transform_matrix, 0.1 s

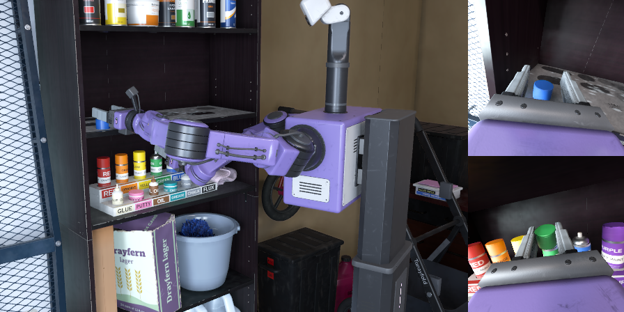R 695 -2 1046, 95 -18 27, -19 -98 0, 38. L 677 283 1206, 99 -9 12, -9 -100 0, 62. Base. Camera -499 1412 1422, 52 -83 -22, -85 -53 0
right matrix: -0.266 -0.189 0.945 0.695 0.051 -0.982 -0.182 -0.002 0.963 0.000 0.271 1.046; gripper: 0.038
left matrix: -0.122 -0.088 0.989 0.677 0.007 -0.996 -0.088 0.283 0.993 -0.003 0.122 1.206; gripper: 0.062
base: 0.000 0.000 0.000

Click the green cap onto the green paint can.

right matrix: -0.263 -0.187 0.946 0.712 0.050 -0.982 -0.180 -0.006 0.963 0.000 0.268 1.045; gripper: 0.028
left matrix: -0.122 -0.088 0.989 0.690 0.008 -0.996 -0.088 0.282 0.993 -0.003 0.122 1.184
